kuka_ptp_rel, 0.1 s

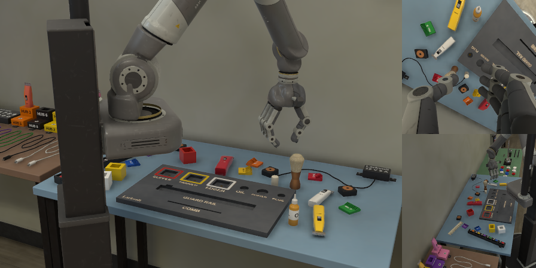R joints 15 30 30 116 -35 46 -156, 527 86 207, -1 0 -100, -99 11 1, 46, tips 0 -35 175, 30 34 177, 0 34 177, -30 34 177. Torso joints 865. Base. Camera -129 -1240 732, 26 90 -33, 96 -28 0

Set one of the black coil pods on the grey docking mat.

PTP_REL {A1 -2.67, A2 2.91, A3 -0.17, A4 -1.82, A5 -2.26, A6 -0.47, A7 -0.31}
GRIP(58.4)
